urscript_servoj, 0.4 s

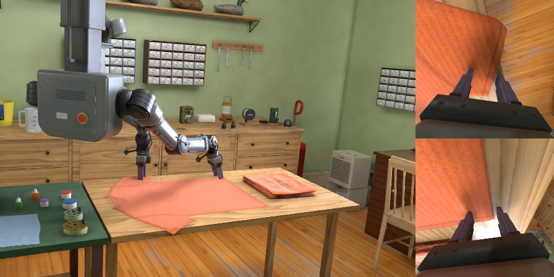R joints 45 12 -2 41 10 -72 33, 697 -438 18, 22 -26 -94, 75 66 0, 51. L joints 85 -8 -118 67 -63 5 89, 474 -64 17, 0 0 -100, 98 20 0, 51. Torso joints 428. Base. Camera -1517 -968 692, 94 26 -20, 28 -96 7
servoj([0.7900, 0.2149, -0.0407, 0.7238, 0.1827, -1.2578, 0.5688]) # right
rq_move(116) # right
servoj([1.4829, -0.1375, -2.0517, 1.1718, -1.1026, 0.0959, 1.5591]) # left
rq_move(117) # left
set_torso([0.428])
set_base([0.000, 0.000, 0.0000])

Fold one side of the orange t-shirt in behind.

servoj([0.7853, 0.2136, -0.0372, 0.7201, 0.1805, -1.2487, 0.5690]) # right
servoj([1.4762, -0.1366, -2.0539, 1.1732, -1.0991, 0.0902, 1.5598]) # left
